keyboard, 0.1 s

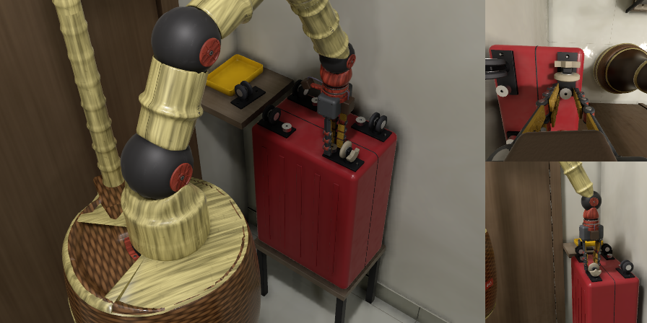R 173 1170 1278, 0 100 0, -57 0 -82, 31. Camera 1206, -4 69 72, 100 5 0

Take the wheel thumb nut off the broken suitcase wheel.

> a1 e12
